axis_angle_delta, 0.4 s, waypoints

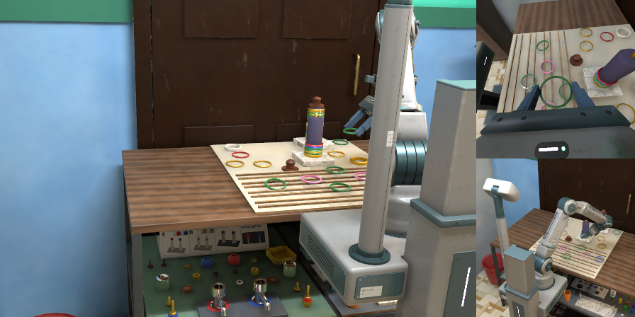R 523 -86 173, -1 71 -71, 100 2 1, 65. Base. Camera -997 682 599, 92 -23 -31, -23 -97 3

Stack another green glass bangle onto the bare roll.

position: 13.9 4.9 4.1; rotation: 0.35 -0.80 -0.49 0.3; gripper: 5.9
base: 0.0 0.0 0.0
